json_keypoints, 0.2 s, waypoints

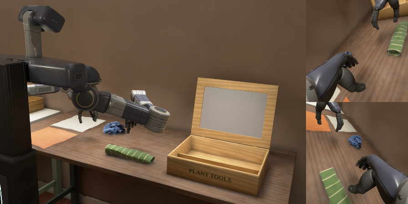R 520 -139 962, -8 12 -99, 82 57 0, 68, tips 15 6 125, 21 88 125, 4 88 125, -12 89 121, -27 89 109. L 521 133 962, -8 -11 -99, -82 57 0, 68, tips 15 -5 124, 21 -88 126, 4 -88 125, -12 -89 122, -27 -89 109. Base. Camera -878 -997 1538, 86 44 -25, 46 -89 2
{"right": {"points": [529.4, -153.2, 1081.1, 483.8, -164.4, 962.3, 555.5, -114.2, 962.3], "thumb": [15.2, 5.5, 124.6], "index": [21.0, 88.1, 125.2], "middle": [4.3, 88.0, 124.9], "ring": [-12.4, 88.9, 121.4], "little": [-27.3, 89.1, 109.2]}, "left": {"points": [530.5, 147.2, 1080.9, 484.9, 158.5, 962.1, 557.1, 108.4, 962.1], "thumb": [14.6, -5.1, 124.3], "index": [20.9, -87.8, 125.8], "middle": [4.0, -88.1, 125.5], "ring": [-12.3, -89.1, 121.8], "little": [-26.9, -89.0, 109.2]}, "base": [0.0, 0.0, 0.000]}

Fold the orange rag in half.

{"right": {"points": [529.3, -152.3, 1080.8, 483.8, -163.6, 962.0, 555.4, -113.5, 962.0], "thumb": [15.2, 5.6, 124.7], "index": [21.0, 88.4, 125.8], "middle": [4.4, 87.6, 125.5], "ring": [-12.5, 89.2, 121.4], "little": [-27.5, 90.5, 108.7]}, "left": {"points": [530.2, 148.4, 1080.8, 484.9, 159.2, 961.9, 556.7, 109.5, 962.1], "thumb": [14.4, -5.2, 124.3], "index": [20.9, -88.0, 125.8], "middle": [4.1, -88.4, 125.7], "ring": [-12.3, -89.3, 121.8], "little": [-27.2, -90.6, 108.6]}, "base": [4.6, 59.4, -0.001]}
